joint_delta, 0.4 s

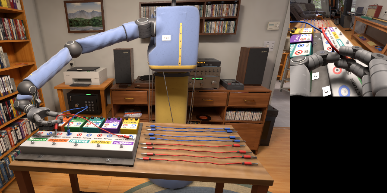R joints 61 62 -88 53 -33 76 122, 804 -597 117, 27 93 -25, 96 -28 0, 0, tips 0 -9 157, 15 9 160, -15 1 157. Torso joints 813. Base. Camera 1541 -41 537, -94 -13 -33, -13 99 -1

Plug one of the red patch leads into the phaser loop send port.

R500502502504499496501500t500508495i500490495m500497498 B500500500
